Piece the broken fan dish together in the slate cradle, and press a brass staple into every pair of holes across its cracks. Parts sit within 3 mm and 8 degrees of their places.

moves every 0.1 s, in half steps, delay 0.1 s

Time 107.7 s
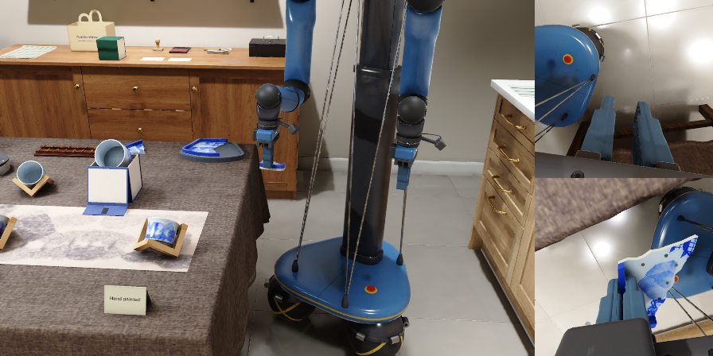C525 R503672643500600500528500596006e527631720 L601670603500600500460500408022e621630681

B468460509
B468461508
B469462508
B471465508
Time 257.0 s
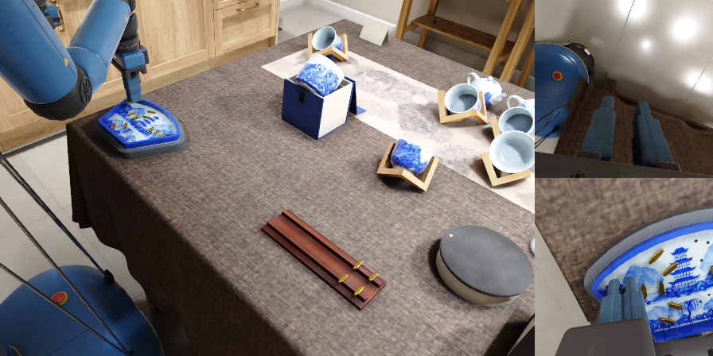C541 R424637477500600500560500420005e421584397 L362631514500600500558500582022e347593438

hold
hold
hold
R490500493499502502500
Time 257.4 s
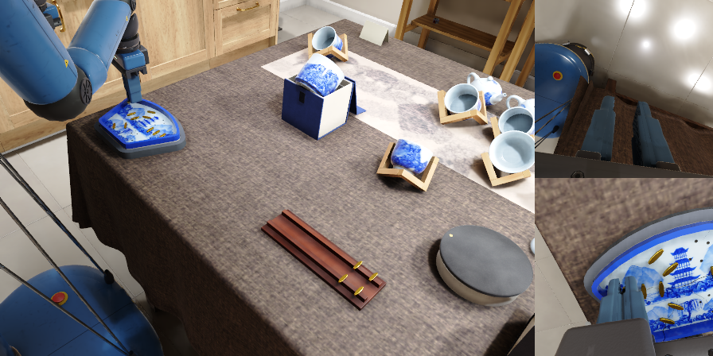C541 R425637477500600500560500420005e421584397 L362631514500600500558500582022e347593438

R482502487
R487508491500502500500
R495512497
R500516500
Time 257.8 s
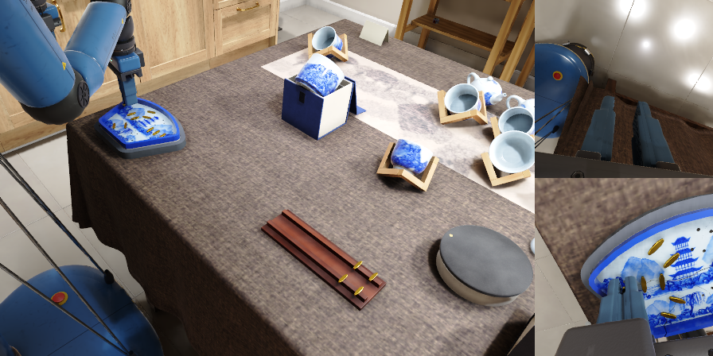C541 R422639475500600500559500419005e420585396 L362631514500600500558500582022e347593438

R500516500
R500512500
R500508500
R500504500
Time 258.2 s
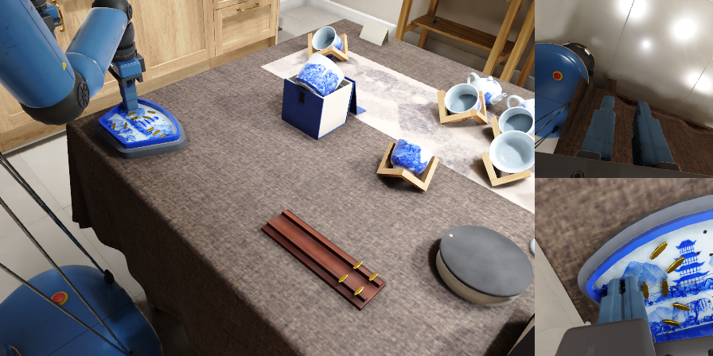C541 R422642475500600500559500419005e420585395 L362631514500600500558500582022e347593438

hold
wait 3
R500500500500500500510
R500500500500500500504
hold
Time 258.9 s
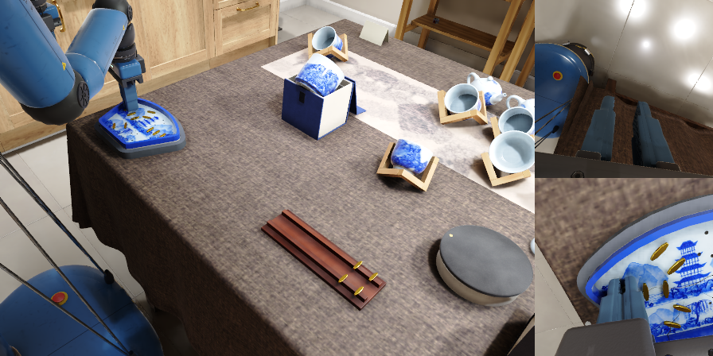C541 R422642475500600500559500419005e420585395 L362631514500600500558500582022e347593438

hold
hold
hold
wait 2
R501492498
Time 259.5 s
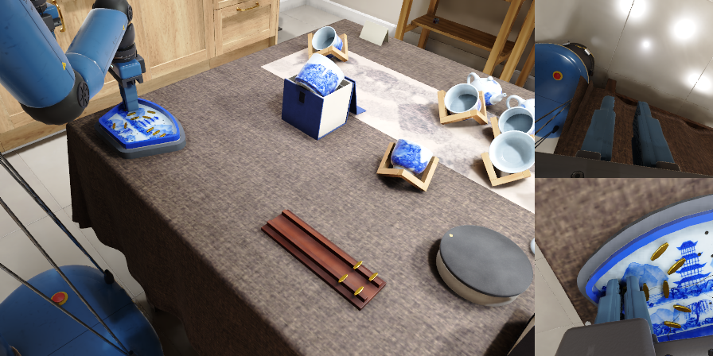C541 R422642475500600500559500419008e420585395 L362631514500600500558500582022e347593438

R501486498500500500492
hold
hold
hold
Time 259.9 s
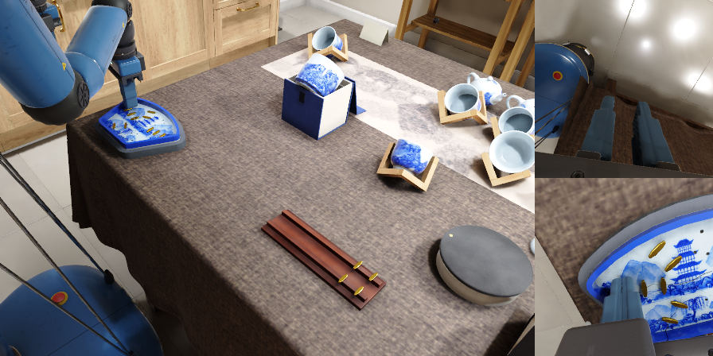C541 R422640475500600500559500419000e420585395 L362631514500600500558500582022e347593438

R499500497
R499502494
R497508493
R499516494
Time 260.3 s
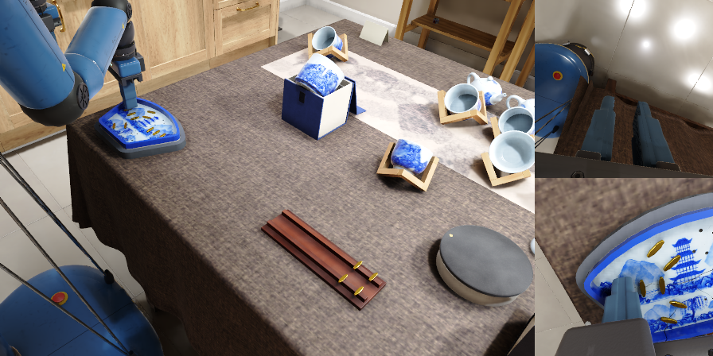C541 R422641474500600500559500419000e420585394 L362631514500600500558500582022e347593438

R499522497
R499524497
R501530498
R501532498
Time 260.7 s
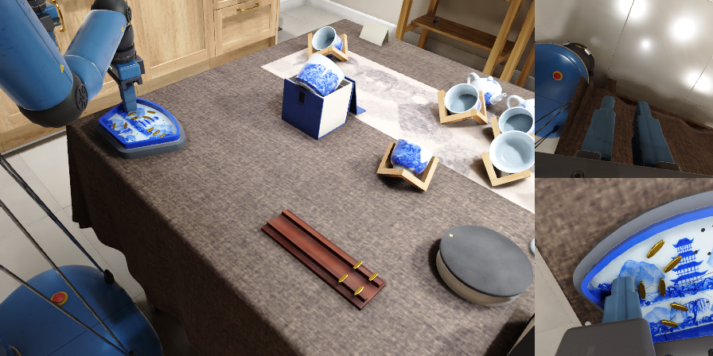C541 R422642474500600501559501419000e420585395 L362631513500600500558500582022e347593438

hold
hold
R499522497
R501512498
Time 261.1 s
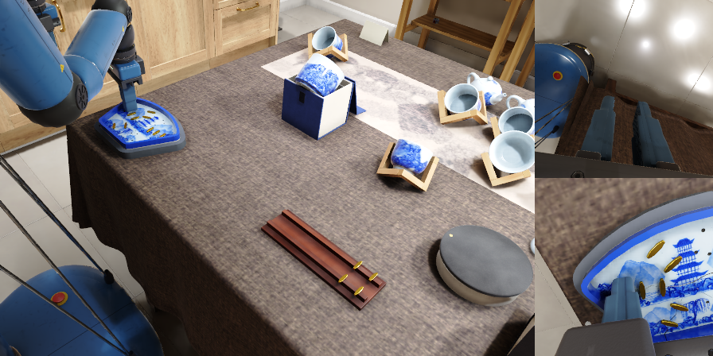C541 R422642474499600500559501419000e420585395 L362631513500600500558500582022e347593438

R505496496
R510480492
R516464491
R516458491
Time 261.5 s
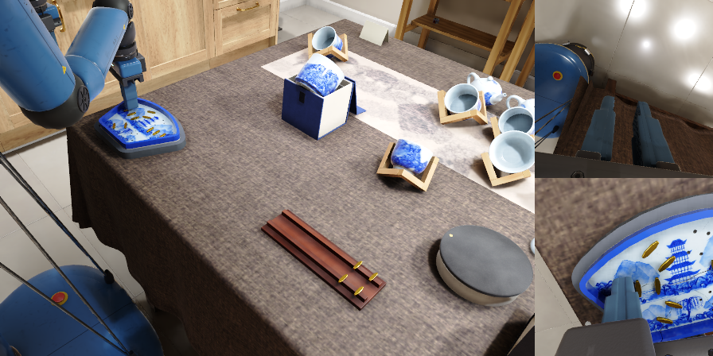C541 R424638473500600500559500419000e421586393 L362631514500600500558500582022e347593438

R509466494
R505478496500500500515
R521490480
R542500456500498500500
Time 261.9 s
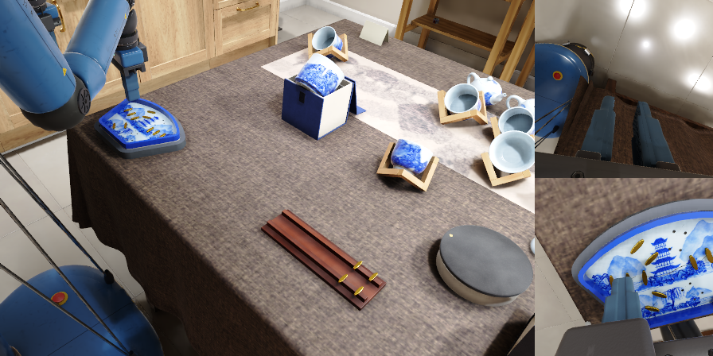C541 R426633472500600500559500419000e421586393 L362631514500600500558500582022e347593438

R564504432
R577504417500498500500
R582504411498496499500
R583504412
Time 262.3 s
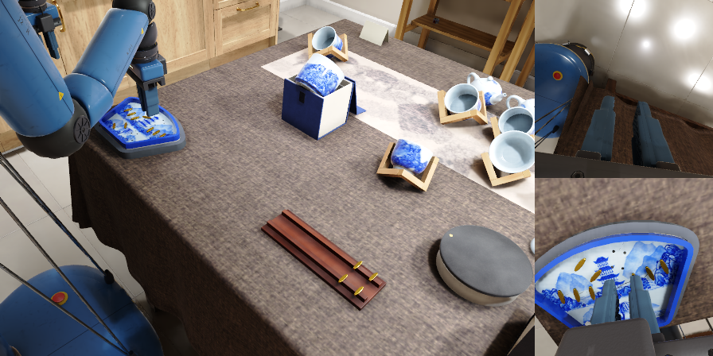C541 R443634454499600500560500420015e424591377 L362631514500600500558500582022e347593438

R584504414500498500500
R582502413500498500500
R582500413499496497500
R583500412
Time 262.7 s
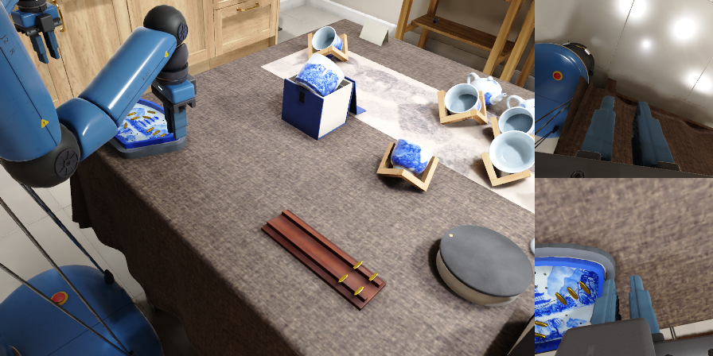C541 R461634434499600501562501422015e424593366 L362631514500600500558500582022e347593438

R583502412498498499500
R585500413498498499500
R585500413498496499500
R585500413
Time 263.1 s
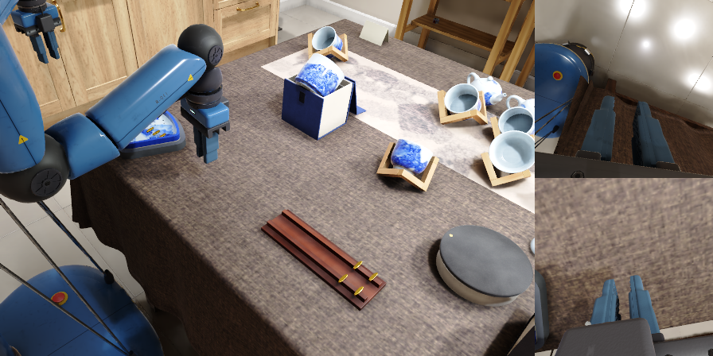C541 R477634417499600501563501423015e423593361 L362631514500600500558500582022e347593438

R585500413498498499500
R585500413498498499500
R585500413498496499500
R585500413
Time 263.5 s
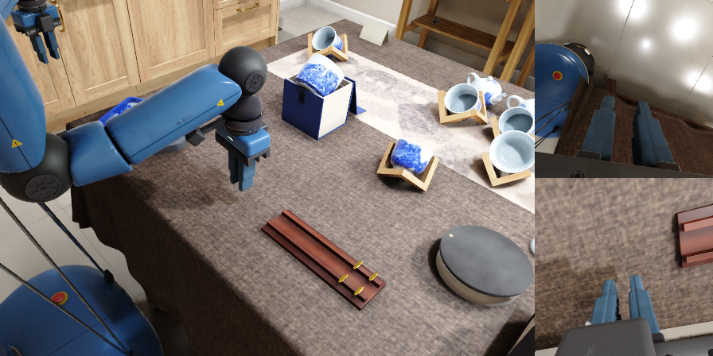C541 R497634395499600501565501424015e427593362 L362631514500600500558500582022e347593438

R587500414498498499500
R585500413498496499500
R586500411
R586500411498498499500
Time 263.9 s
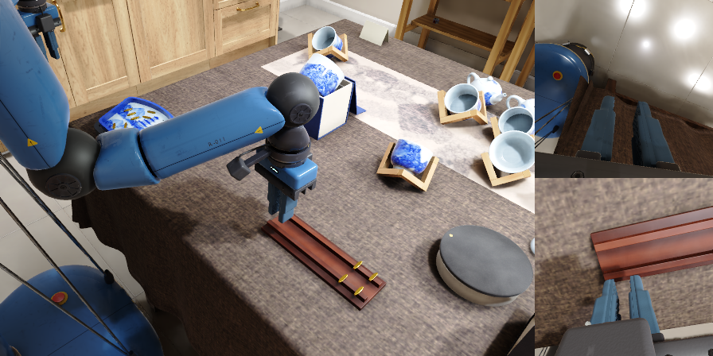C541 R515634376499600501567501426015e439591361 L362631514500600500558500582022e347593438

R587506414498498499500
R584512414498496499500
R573516426
R556518444
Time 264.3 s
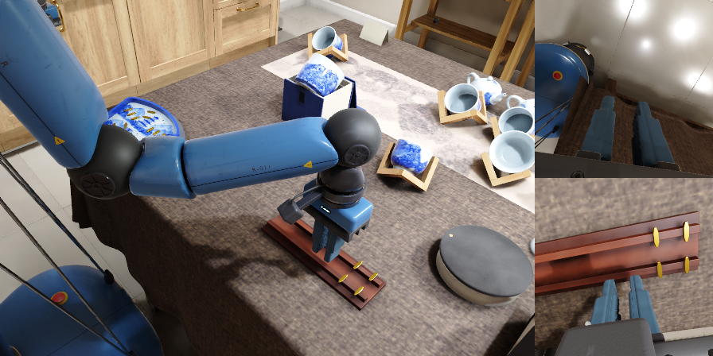C541 R532637358499600500569501427015e453586358 L362631514500600500558500582022e347593438

R531510470
hold
R501498498499500497500
R500500500
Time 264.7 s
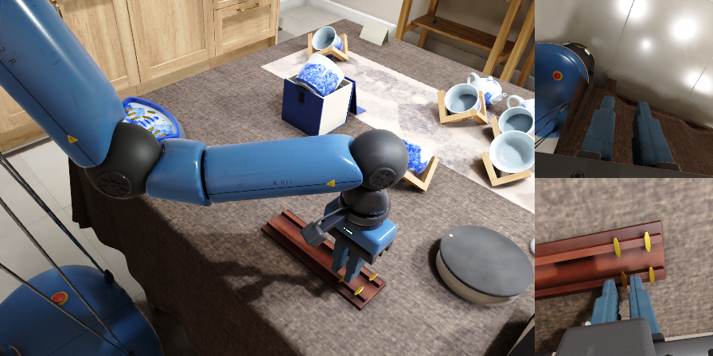C541 R536638354500600500569500427015e456585357 L362631514500600500558500582022e347593438

hold
hold
hold
R500510500
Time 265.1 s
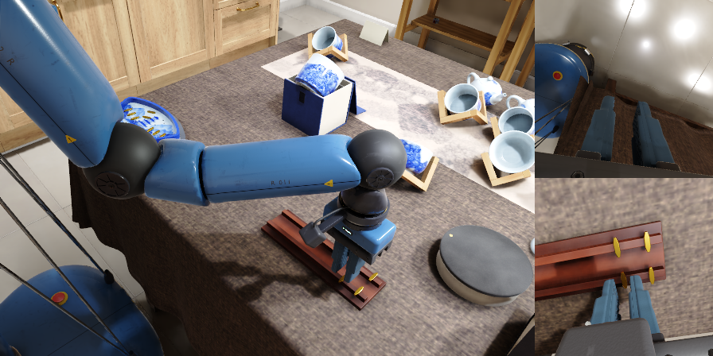C541 R536638354500600500569500427015e456585357 L362631514500600500558500582022e347593438

R500520500
R500522500
R500516500
R500508500
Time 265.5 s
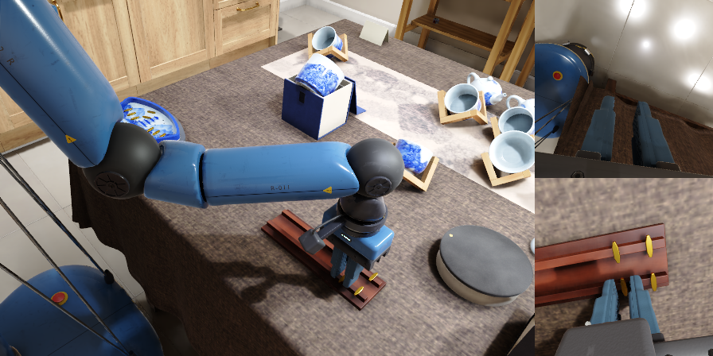C541 R536642354500600500569500427015e456585357 L362631514500600500558500582022e347593438

hold
hold
R500498500500502500485
hold
hold
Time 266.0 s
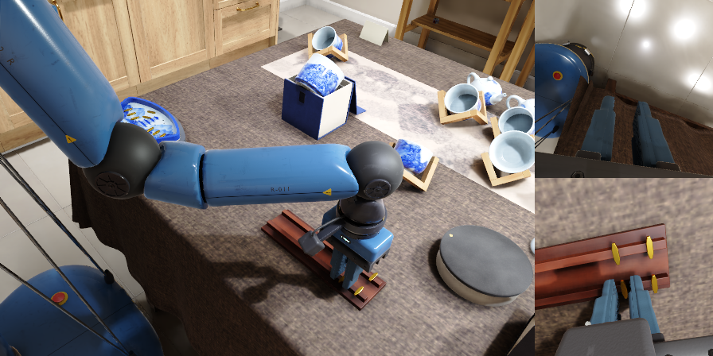C541 R536643354500600500568500427011e456585357 L362631514500600500558500582022e347593438

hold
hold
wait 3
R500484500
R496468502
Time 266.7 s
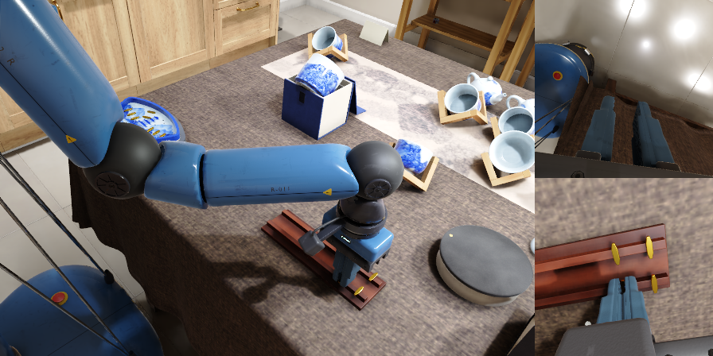C541 R536642354500600500568500427005e456585357 L362631514500600500558500582022e347593438

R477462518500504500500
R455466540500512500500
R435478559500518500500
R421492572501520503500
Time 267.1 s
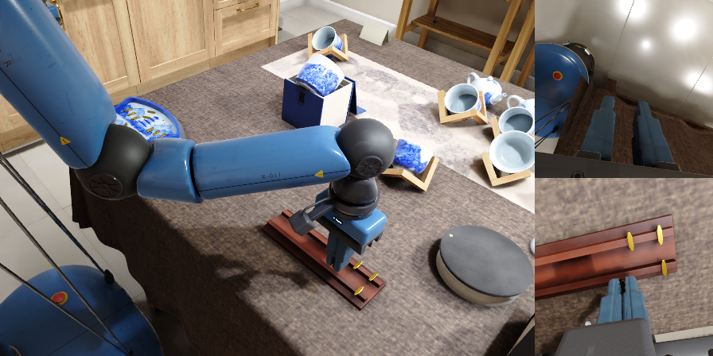C541 R531635358501600500565500424006e452587358 L362631514500600500558500582022e347593438

R418500577501522503500
R418502577500524500500
R416502576500524500500
R415502577502522501500
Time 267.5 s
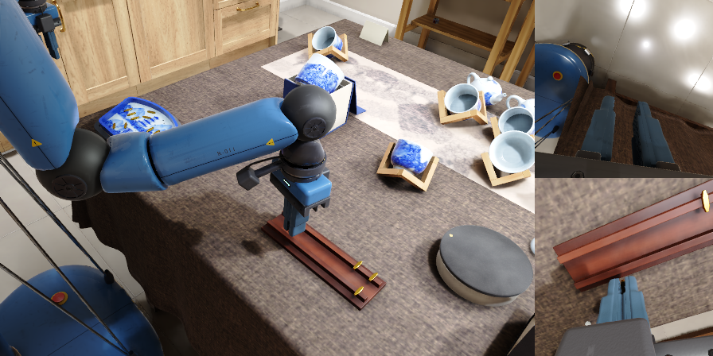C541 R514634375500600499551499414005e436591361 L362631514500600500558500582022e347593438

R415500577502522501500
R416500576502524501500
R418502577502524501500
R416502578502522501500
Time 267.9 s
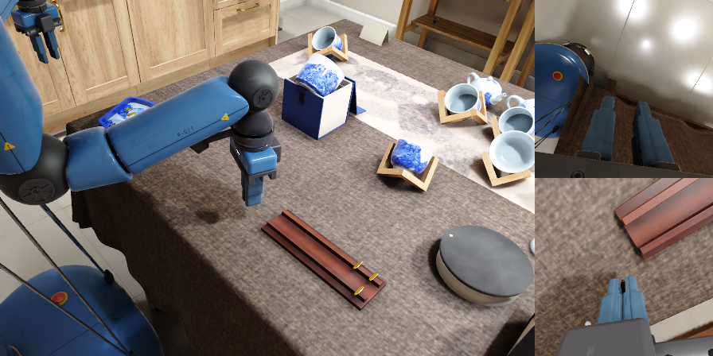C541 R493634394500600499533499406005e422593359 L362631514500600500558500582022e347593438

R415500577502522501500
R415500577502524501500
R416502578502524501500
R416502578502522501500
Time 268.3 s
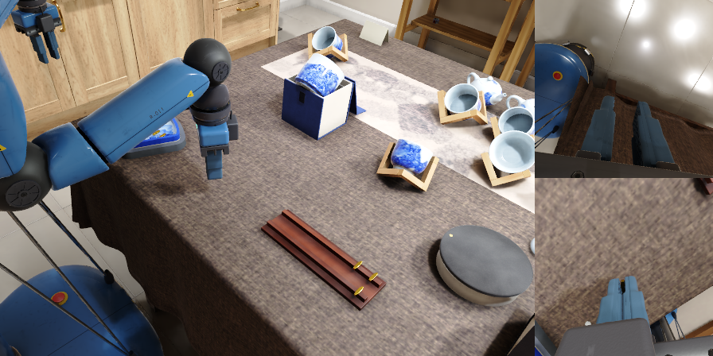C541 R475634411501600499516499401005e418593357 L362631514500600500558500582022e347593438

R416500578501522503500
R416500578501524503500
R416500578502524501500
R416502578502524501500
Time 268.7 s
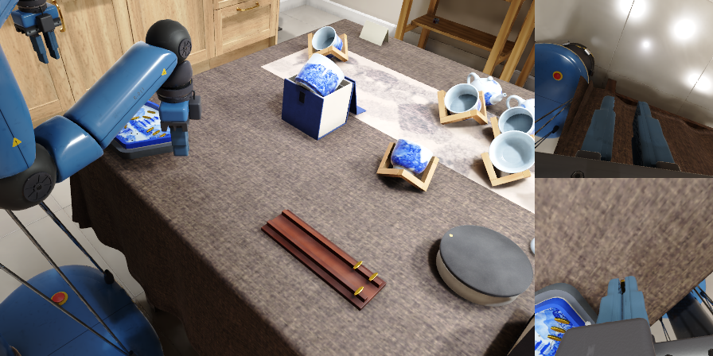C541 R456634428500600499499499400005e420593360 L362631514500600500558500582022e347593438

R415504580502524501500
R418506577502522501500
R430510566502518501500
R446512550502514501500
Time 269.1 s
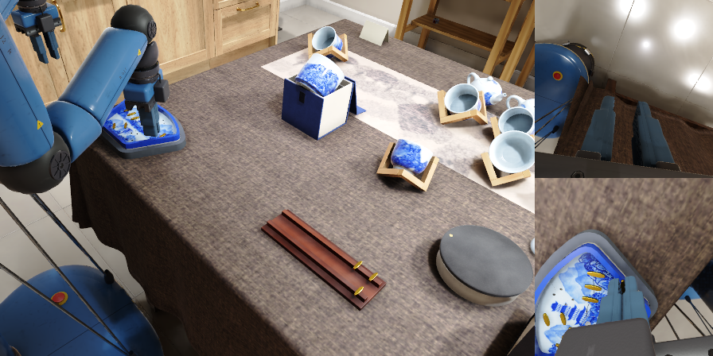C541 R440635442501600500484500401005e422592366 L362631514500600500558500582022e347593438

R469508530502508501500
R490504510
hold
hold
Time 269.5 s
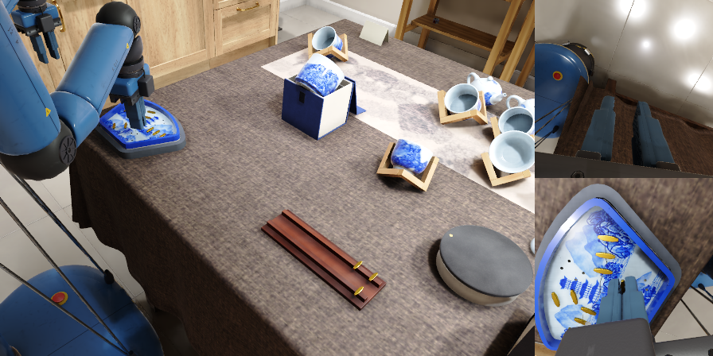C541 R433637449500600500477500403005e421592371 L362631514500600500558500582022e347593438

hold
hold
R485500504
R474502506499496502500
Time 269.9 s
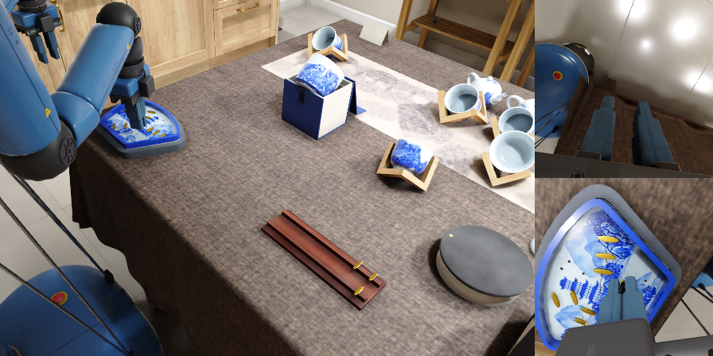C541 R432637450500600500477500403005e421592371 L362631514500600500558500582022e347593438

R479508505
R493512503
R500514500
R501516498
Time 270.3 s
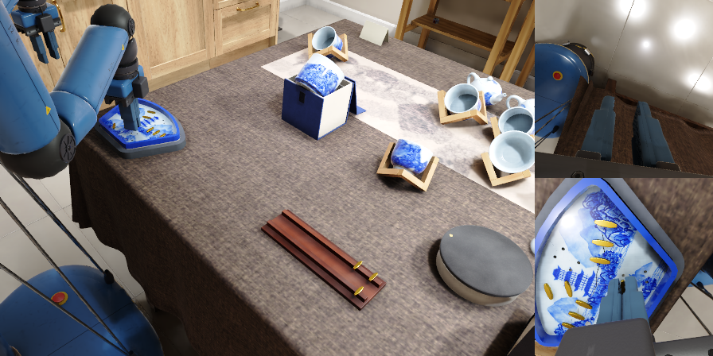C541 R429640450499600500479500402005e421592372 L362631514500600500558500582022e347593438

R500514500
R500508500
R498504499
hold
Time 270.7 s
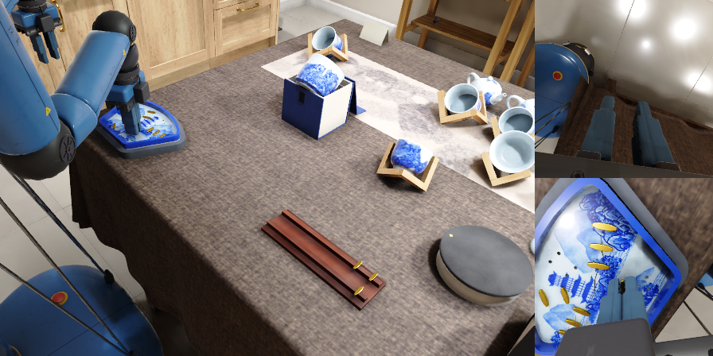C541 R429642450499600500479500402005e421592372 L362631514500600500558500582022e347593438

R500500500
hold
hold
R500498500501500498510
R500498500501500498504
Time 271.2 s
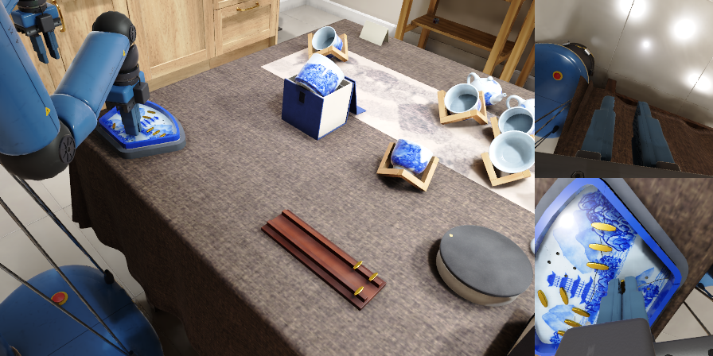C541 R429642450500600500479500402005e421592371 L362631514500600500558500582022e347593438

hold
R500500500
hold
hold
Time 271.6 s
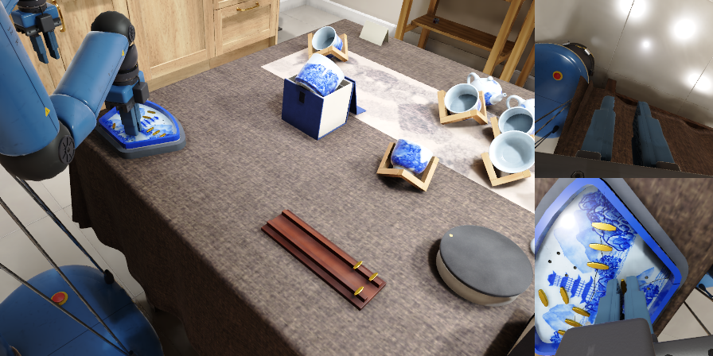C541 R429642450500600500479500402008e421592371 L362631514500600500558500582022e347593438

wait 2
R500494500
R500488500500500500492
R500490500
hold
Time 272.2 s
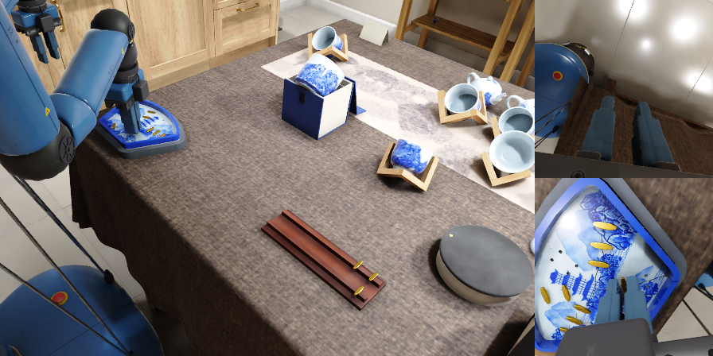C541 R429640450500600500479500402008e421592371 L362631514500600500558500582022e347593438

hold
hold
hold
hold
R500504500
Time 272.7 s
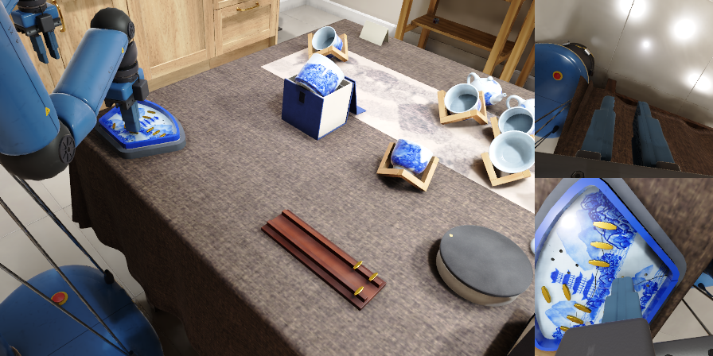C541 R429640450500600500479500402000e421592371 L362631514500600500558500582022e347593438

R498508499
R498516499
R500522500
R500524500
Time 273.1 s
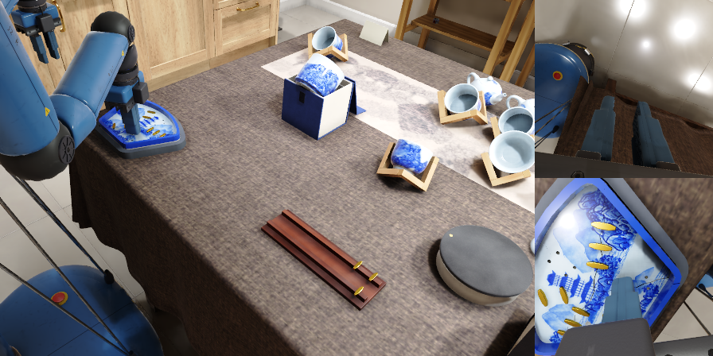C541 R429642450500600501479501402000e421592371 L362631514500600500558500582022e347593438

R500530500
R500532500
hold
hold
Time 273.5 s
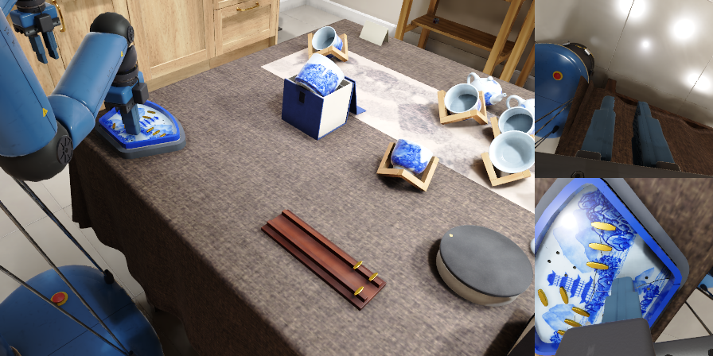C541 R429642450500600501479501402000e421592371 L361631513500600500558500582022e347593438

R501522498
R501510498
R500496500
R502480501
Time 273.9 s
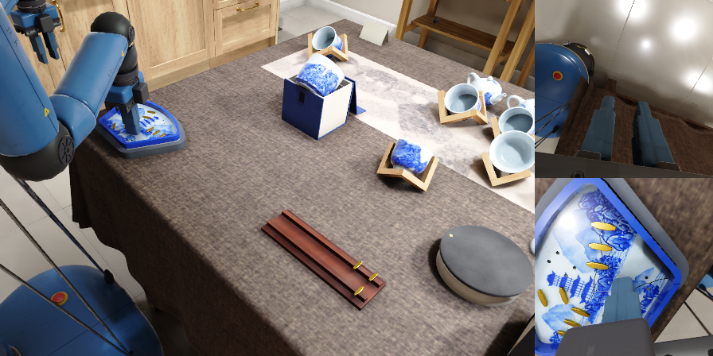C541 R429642450500600500479500402000e421592371 L362631514500600500558500582022e347593438

R502462501500500500500
R502454501
R500466500
R504480498500500500515
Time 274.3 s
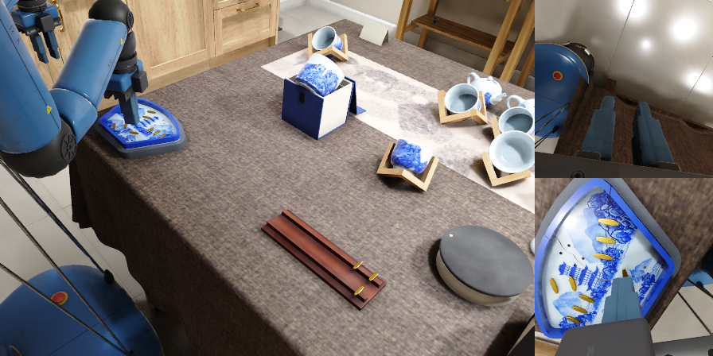C541 R429634451500600500479500402000e421592373 L362631514500600500558500582022e347593438

R524492483500494500500
R550500464500488500500
R572504445500484500500
R587504431500480500500
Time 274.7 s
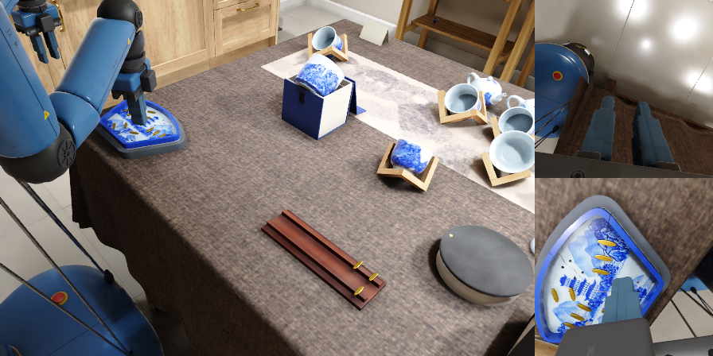C541 R439633443500600500487500401010e422592367 L362631514500600500558500582022e347593438

R592504427500478500500
R593504429498476499500
R594504431498476499500
R594502431498478499500
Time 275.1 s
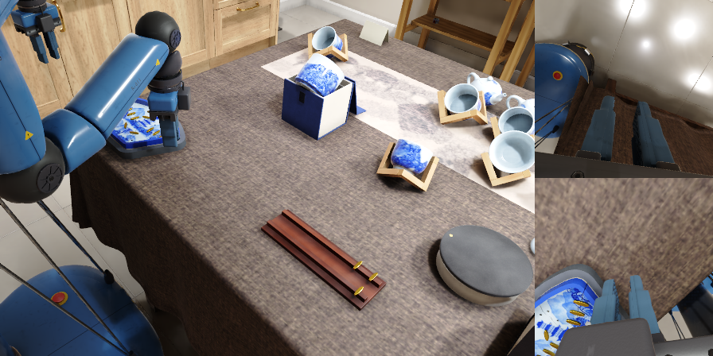C541 R460634428499600500504500400015e421593360 L362631514500600500558500582022e347593438

R595500430499478497500
R596500428499478497500
R595500427498476499500
R595498430498476499500
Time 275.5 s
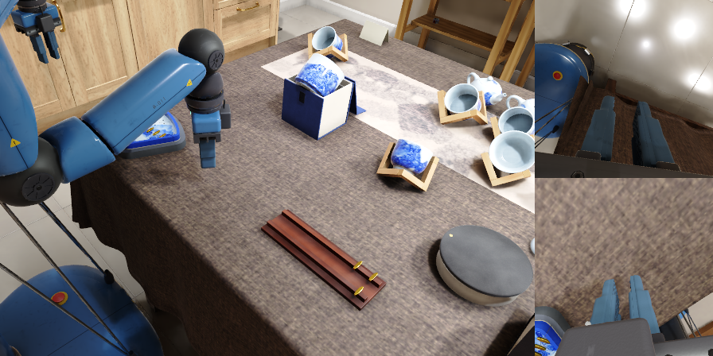C541 R480634412499600500521501402015e422593360 L362631514500600500558500582022e347593438

R595500430498478499500
R595500430498478499500
R595500430499478497500
R595500430499478497500
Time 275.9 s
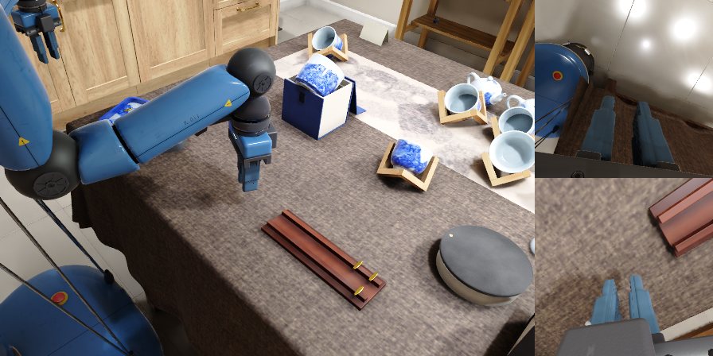C541 R501634396499600501538501407015e430592363 L362631514500600500558500582022e347593438

R596500428498476499500
R598498429498476499500
R597498431498478499500
R595500430498478499500
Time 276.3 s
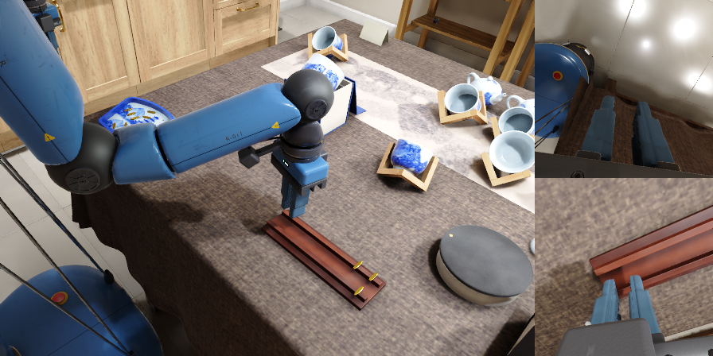C541 R521634380499600500553501415015e445589363 L362631514500600500558500582022e347593438

R595504430499478497500
R594510431499478497500
R580516441498480499500
R561518455498486499500
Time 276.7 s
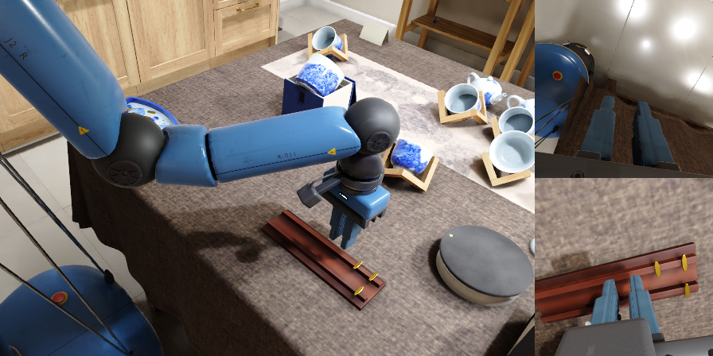C541 R539636367500600500565500424015e457585361 L362631514500600500558500582022e347593438

R534512475498492499500
R512502494
R502498501501500498500
hold
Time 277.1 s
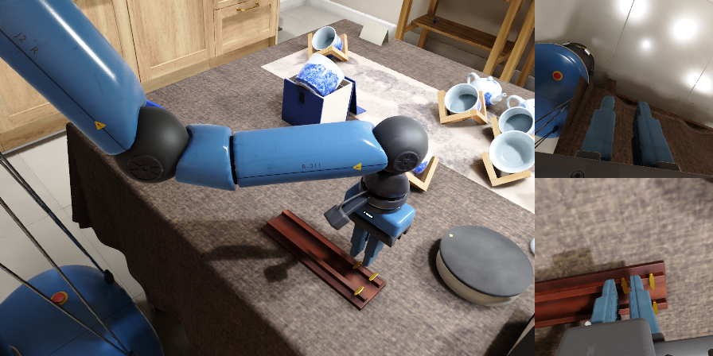C541 R545638362500600500569500428015e465581359 L362631514500600500558500582022e347593438

hold
hold
R500510500
R500520500
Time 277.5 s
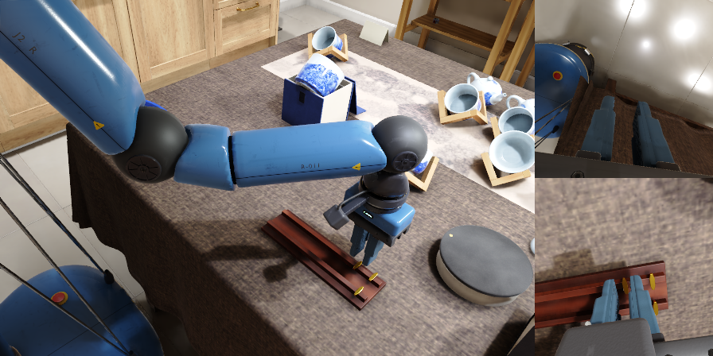C541 R545638362500600500569500427015e465581359 L362631514500600500558500582022e347593438

R500522500
R500516500
R500508500
hold
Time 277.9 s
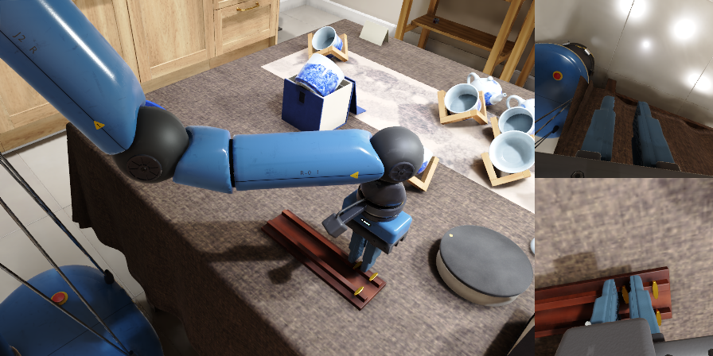C541 R545643362500600500569500427015e465581359 L362631514500600500558500582022e347593438

hold
R500498500500502500485
hold
hold
R500500500
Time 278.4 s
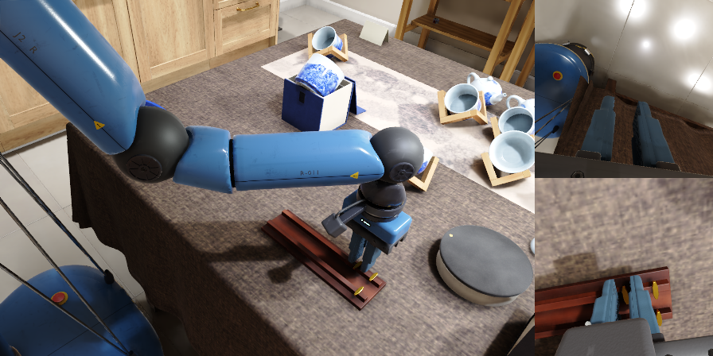C541 R545643362500600500568500427015e465581359 L362631514500600500558500582022e347593438

hold
hold
hold
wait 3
R500484500
